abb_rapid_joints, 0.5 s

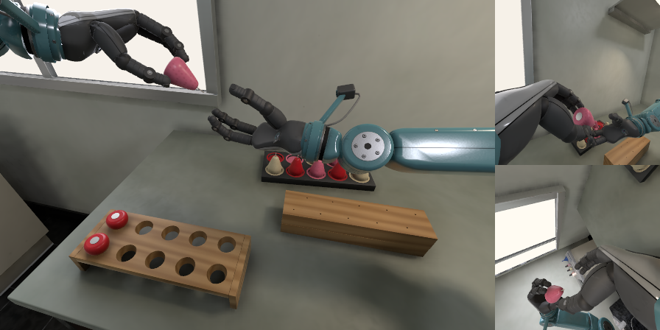R joints 108 62 -102 123 132 11 114, 550 -92 281, 29 78 56, 60 30 -74, 66, tips 15 6 124, 21 87 126, 4 87 125. L joints 91 18 -38 75 101 -67 19, 577 -15 340, -32 -75 -59, -74 58 -34, 33, tips 15 -21 124, 24 -69 126, 6 -69 125. Torso joints 215. Base. Head -16 38. Camera 191 -24 441, 76 -22 -61, -28 -96 0
T_ROB_R: MoveAbsJ [107.8,62.2,-102.4,123.3,132.0,10.6,114.2], vmax, fine, tool0;
T_ROB_R: g_MoveTo 65.5;
T_ROB_R: Set_thumb [15.2,6.3,124.4];
T_ROB_R: Set_index [21.1,87.1,125.7];
T_ROB_R: Set_middle [3.7,86.7,125.5];
T_ROB_L: MoveAbsJ [90.7,18.1,-38.1,74.9,100.6,-66.8,19.3], vmax, fine, tool0;
T_ROB_L: g_MoveTo 33.1;
T_ROB_L: Set_thumb [14.8,-20.9,124.1];
T_ROB_L: Set_index [23.7,-69.1,125.5];
T_ROB_L: Set_middle [5.9,-69.0,125.3];
Set_torso [214.8];
Set_base [0.0,0.0,0.0];
Set_head [-16.1,37.9];

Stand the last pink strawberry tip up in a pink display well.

T_ROB_R: MoveAbsJ [112.2,58.8,-106.9,123.7,136.9,15.8,113.5], vmax, fine, tool0;
T_ROB_R: g_MoveTo 65.9;
T_ROB_R: Set_thumb [15.2,5.8,124.4];
T_ROB_R: Set_index [21.1,87.3,125.7];
T_ROB_R: Set_middle [3.7,86.9,125.5];
T_ROB_L: MoveAbsJ [90.5,18.1,-38.1,74.8,100.6,-66.7,19.2], vmax, fine, tool0;
T_ROB_L: g_MoveTo 18.3;
T_ROB_L: Set_thumb [15.9,-36.8,120.6];
T_ROB_L: Set_index [22.8,-61.2,123.8];
T_ROB_L: Set_middle [6.6,-62.5,122.4];
Set_torso [216.0];
Set_base [0.1,0.0,0.0];
Set_head [-16.2,37.8];
